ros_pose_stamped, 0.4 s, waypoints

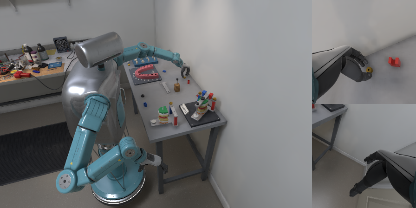R 317 -395 112, -9 0 -100, 100 0 -9, 96, tips 15 -12 123, 21 106 124, 4 106 125. L 630 551 31, 0 0 -100, -80 -60 0, 29, tips 15 -24 124, 24 -68 126, 7 -69 125. Base. Camera 343 -911 963, 1 76 -65, 100 -5 -4
right_pose: {position: {x: 0.3175, y: -0.3953, z: 0.1116}, orientation: {x: -0.706, y: -0.707, z: 0.030, w: 0.032}}
right_gripper: {position: 0.0960}
right_thumb: {thumb_x: 0.0150, thumb_y: -0.0120, thumb_z: 0.1231}
right_index: {index_x: 0.0212, index_y: 0.1056, index_z: 0.1243}
right_middle: {middle_x: 0.0040, middle_y: 0.1063, middle_z: 0.1253}
left_pose: {position: {x: 0.6303, y: 0.5515, z: 0.0312}, orientation: {x: 0.894, y: -0.447, z: -0.001, w: 0.000}}
left_gripper: {position: 0.0294}
left_thumb: {thumb_x: 0.0150, thumb_y: -0.0244, thumb_z: 0.1242}
left_index: {index_x: 0.0241, index_y: -0.0685, index_z: 0.1257}
left_middle: {middle_x: 0.0067, middle_y: -0.0692, middle_z: 0.1253}
base: {forward: 0.0000, left: 0.0000, turn_left: 0.000}

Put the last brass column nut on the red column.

right_pose: {position: {x: 0.3177, y: -0.3949, z: 0.1111}, orientation: {x: -0.706, y: -0.707, z: 0.028, w: 0.030}}
left_pose: {position: {x: 0.6304, y: 0.5514, z: 0.0144}, orientation: {x: 0.893, y: -0.451, z: 0.000, w: 0.001}}
left_gripper: {position: 0.0156}
left_thumb: {thumb_x: 0.0150, thumb_y: -0.0305, thumb_z: 0.1242}
left_index: {index_x: 0.0240, index_y: -0.0589, index_z: 0.1257}
left_middle: {middle_x: 0.0066, middle_y: -0.0612, middle_z: 0.1253}
base: {forward: -0.0001, left: -0.0005, turn_left: 0.000}
